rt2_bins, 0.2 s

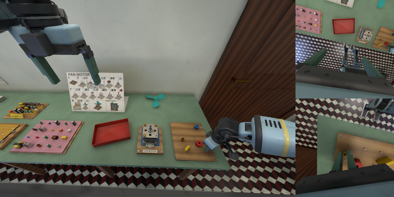R 381 -331 25, -1 -1 -100, -43 90 -1, 14. L 377 212 463, 0 0 -100, 0 -100 0, 110. Base. Head 2 42. Camera 145 3 607, 74 3 -67, 3 -100 0

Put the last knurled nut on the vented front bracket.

0 128 129 137 128 128 132 230 128 128 128 128 128 128 0 128 128 128 128 128
